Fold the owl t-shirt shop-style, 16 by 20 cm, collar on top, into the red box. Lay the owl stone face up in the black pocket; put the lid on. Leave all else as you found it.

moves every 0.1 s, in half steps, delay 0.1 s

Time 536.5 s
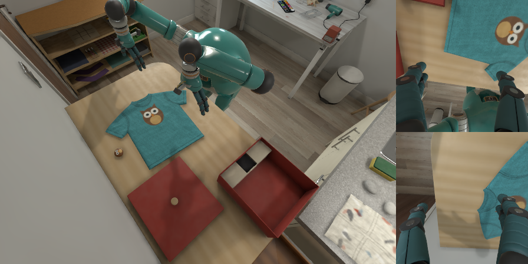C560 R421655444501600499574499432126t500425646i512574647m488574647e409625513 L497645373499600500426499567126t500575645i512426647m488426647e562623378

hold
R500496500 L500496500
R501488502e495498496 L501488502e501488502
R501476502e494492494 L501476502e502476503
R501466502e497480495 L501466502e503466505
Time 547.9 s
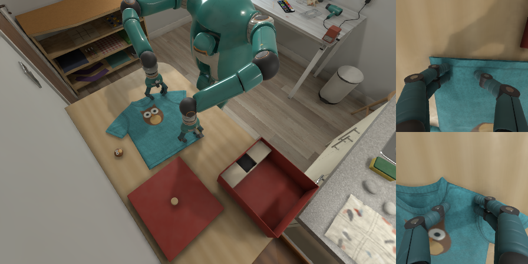C560 R449693420501600500581499558043t500469646i512530647m488530646e422618487 L495691355500600500418500442044t500531645i512470646m488470646e559605378

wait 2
Ri500501500m500501501
hold
Rt500504500i500496500m500497501 Lt500497500i500504500m500504500
R500504500t500505500i500495500m500495500 Lt500495500i500505500m500505500
Rt500505500
Rt500505500i500495500m500495500 Lt500495500i500505500m500505500
Rt500505500i500495500m500495500 Lt500495500i500505500m500505500
Rt500505500i500495500
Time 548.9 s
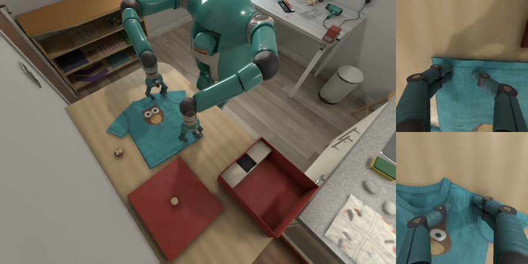C560 R449693420501600500581499558036t500473646i512526647m488526646e422618487 L495691355500600500418500442036t500527645i512474646m488474646e559605377

Rt500506500i500495500m500495500 Lt500495500i500504500m500504500
Rt500506500i500495500m500496500 Lt500495500i500504500m500504500
R498506501t500506500i500495500m500496500 L502506499i500504500m500504500
Rt500506500i500495500m500496500 Lt500495500i500504500m500504500
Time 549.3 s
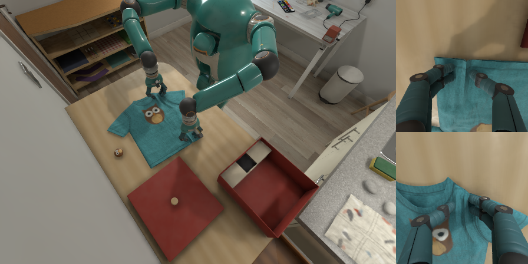C560 R449693420500600500581500558023t500480646i512520647m488521646e422618487 L495691355500600500418500442025t500521645i512479646m488479646e559605378

R498506501500500500500t500505500i500495500m500496501 Lt500495500i500504500m500504500
Rt500505500i500495500m500496501 L500508500
Rt500505500i500495500m500496500 Lt500495500i500504501m500503501
Rt500505500i500495500m500495500 Lt500495500m500503501
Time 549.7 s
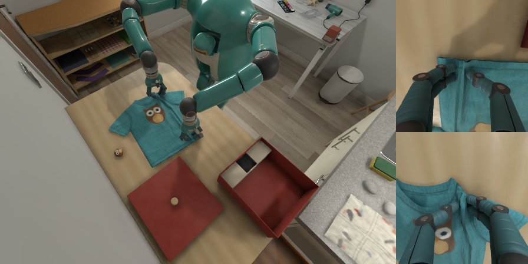C560 R449693420500600499581500558013t500486646i512515647m488516647e421618487 L495692355500600500418500442016t500516645i512483646m488483646e560605378

Rt500505500i500495500m500495500 Li500504501m500504501
R499508498t500505500i500494500m500495500 Lt500495500i500505500m500504500
Rt500506500i500494500m500495500 Lt500495500i500505500m500505500
R500506500t500501500i500494500m500495500 L501508497t500495500i500505500m500505500
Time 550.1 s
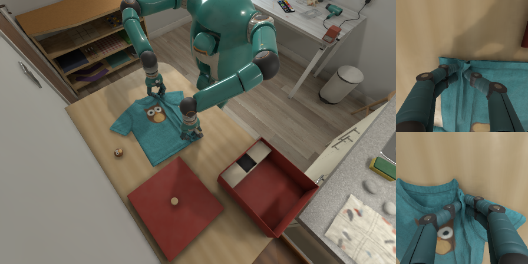C560 R449693420500600499581500558004t500490646i512510647m488512647e421618487 L495691355500600500418500442008t500512646i512487647m488486646e560605378

Ri500493499m500494500 L501506497t500494499i500505500
Rt500500499i500492499m500493500 Lt500499499i500505500m500505500
R497506499i500497499m500493499 Li500505500m500505500
Rm500492499 Li500506500m500506500
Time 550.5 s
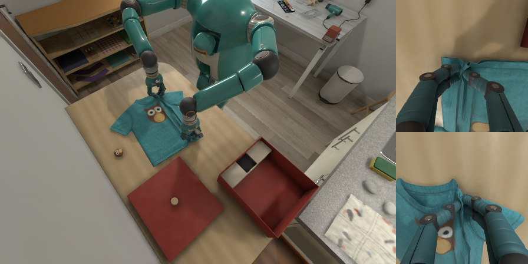C560 R449693420500600500581500558001t500489647i512507648m488508648e421617487 L495691355500600500418500442003t500510646i512491647m488489647e560605378

Rt500508497i500493497m500494497 Li500506500m500506500
Rt500518492i500485494m500488494 Lt500498499i500504499m500506499
Rt500526485i500479489m500481489 Li500502499m500502499
Rt500528483i500477487m500479488 Lt500487495i500509496m500509496
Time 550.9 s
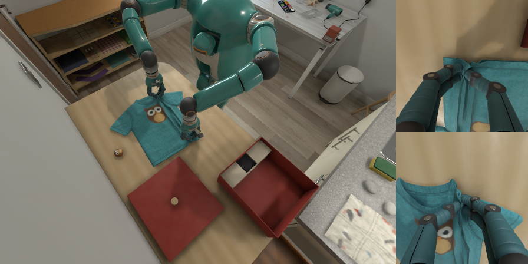C560 R449693420500600500581500558000t500489646i512506647m488505647e421618487 L495691355500600500418500442002t500512646i512494648m488493647e560605378

L499506498t500478489i500516492m500516492
Rt500527484i500478488 Lt500472484i500522489m500521489
Li500521489
R498506501
L502508499
R498508501
hold
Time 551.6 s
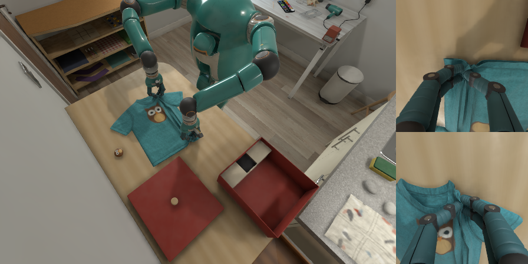C560 R449693420500600499581500558000t500491646i512505647m488505647e421618487 L495691355500600500418500442000t500510646i512496646m488495646e560605377

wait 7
R497506499
hold
hold
hold
hold
hold
hold
R498508501
hold
hold
R498500501 L501500497
R497492499 L499492498
R497484499 L499484498
R497478499 L499478498
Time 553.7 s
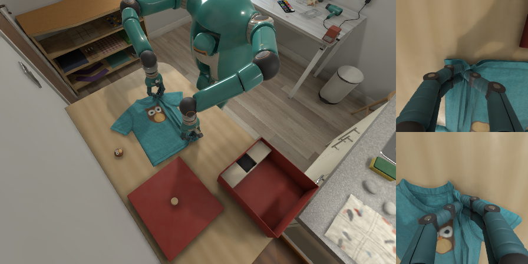C560 R449692419500600500581500558000t500491646i512504647m488505647e421617487 L494690355500600500418500442000t500510645i512496646m488495646e560605377

R497478499 L499478498
R496478498 L496478498
R495476499 L495476496
R495474499502502499500m500480489 L495476496
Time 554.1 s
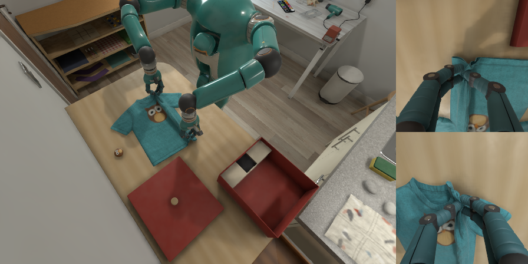C560 R448687419500600500581500558000t500491646i512504647m488505647e421615488 L494686355500600500418500442000t500510645i512496646m488495646e560603378

R495472496 L495474496502498499500
R495472496501500502500 L494472494
R492472495499500503500 L493470492498500501500
R490470495498500504500 L491470494498500504500
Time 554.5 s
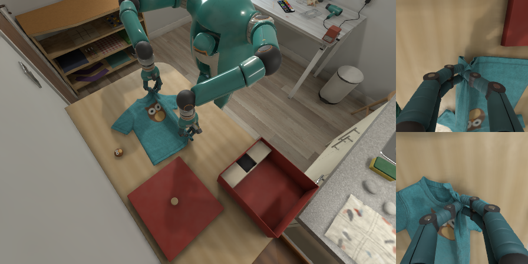C560 R447680418500600500582500558000t500491646i512504647m488505647e422611488 L493678354500600500419500442000t500510645i512496646m488495646e560601379

R490468495498500504500 L491468494498500504500
R489466493496500505500 L490468492496500505500
R488466491496500505500 L487468489496500505500
R485468490497500507500 L484468489496500505500
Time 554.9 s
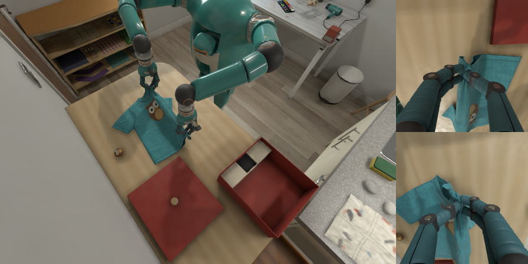C560 R445674417497600498582504558000t500491646i512504647m488505647e422607489 L491672352497600498419496442000t500510645i512496646m488495646e560598379

R482468490 L483468487498500504500
R481468488498500504500 L483468487498500504500
R480470486496500505500 L480468486496500505500
R480468486496500505500 L479470485496500505500
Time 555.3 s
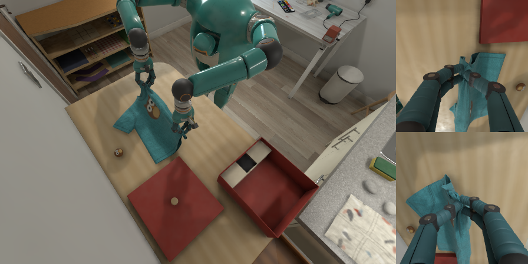C560 R441666414493600496581508558000t500491646i512504647m488505647e423604489 L487665350494600496419492442000t500510645i512496646m488495646e559596380

R480468486498502504500 L479470485496500505500
R480472486499500505500 L480472486498500504500
R480472486496500505500 L480472486498500504500
R480472486496500505500 L481474484498500504500
